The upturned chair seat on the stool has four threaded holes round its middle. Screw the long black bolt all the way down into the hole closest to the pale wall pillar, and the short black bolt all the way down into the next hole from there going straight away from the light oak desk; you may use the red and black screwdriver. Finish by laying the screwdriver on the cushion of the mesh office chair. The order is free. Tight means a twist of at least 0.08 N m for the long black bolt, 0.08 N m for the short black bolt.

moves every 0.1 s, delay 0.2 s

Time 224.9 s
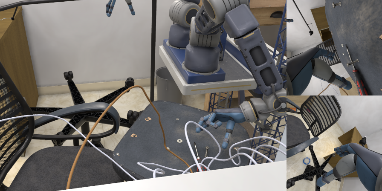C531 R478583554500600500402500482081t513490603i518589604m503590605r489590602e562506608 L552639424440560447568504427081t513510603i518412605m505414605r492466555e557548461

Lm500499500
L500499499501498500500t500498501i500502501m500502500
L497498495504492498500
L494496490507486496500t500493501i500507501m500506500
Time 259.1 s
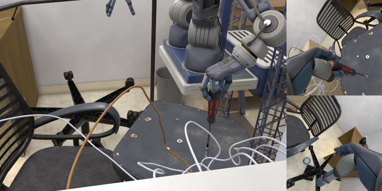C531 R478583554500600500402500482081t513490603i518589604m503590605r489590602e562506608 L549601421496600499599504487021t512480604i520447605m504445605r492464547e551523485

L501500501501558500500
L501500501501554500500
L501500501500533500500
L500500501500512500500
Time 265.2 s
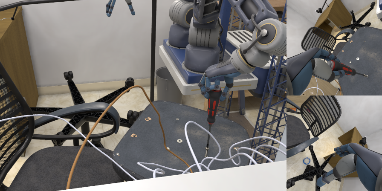C531 R478583554500600500402500482081t513490603i518589604m503590605r489590602e562506608 L549601422496600502578504438021t514481604i520447605m506446605r492464547e550532475

L501500501500511500500
hold
L500500501500500500500
hold
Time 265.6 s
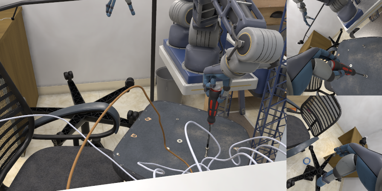C531 R478583554500600500402500482081t513490603i518589604m503590605r489590602e562506608 L550601422497600503547504412021t513480604i519447605m505446605r492464547e548534472

L500499500
L501498500500496500500
L501498501500476500500
L500498501500454500500e511482516
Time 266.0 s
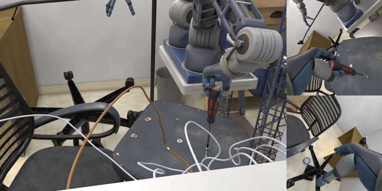C531 R478583554500600500402500482081t513490603i518589604m503590605r489590602e562506608 L549601421497600503547504412021t513480604i519447605m505446605r492464547e548534472

L500498501500444501500
L500498500499442501500
L500498500499442500500
L500498500500442500500
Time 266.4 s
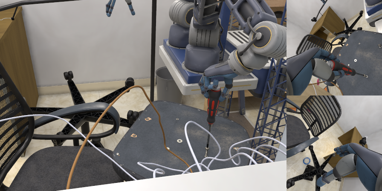C531 R478583554500600500402500482081t513490603i518589604m503590605r489590602e562506608 L549601421495600501592505461021t513481604i519447605m505446605r492464547e551525482

L501498500500442501500
L501499500500443500500
L501499500500443500500
L501499499499446500500
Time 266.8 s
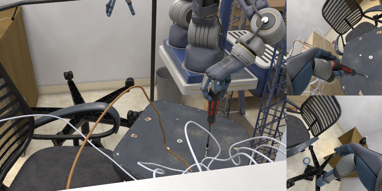C531 R478583554500600500402500482081t513490603i518589604m503590605r489590602e562506608 L549601421496600497589505546021t513480604i519447605m505446605r492464547e550514500

L502500500499466500500
L501500500499492500500
L501500500500523499500
L500500500500546499500
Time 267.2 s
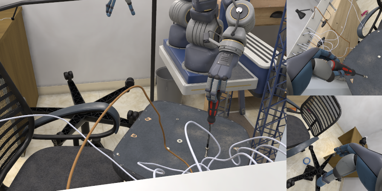C531 R478583554500600500402500482081t513490603i518589604m503590605r489590602e562506608 L549601421498600495546505589021t512480604i519447605m505446605r492464547e549510510

L501500500500557500500
L501500501500559500500e505522453
L502500502500559500500t500478493
L502500501500559500500
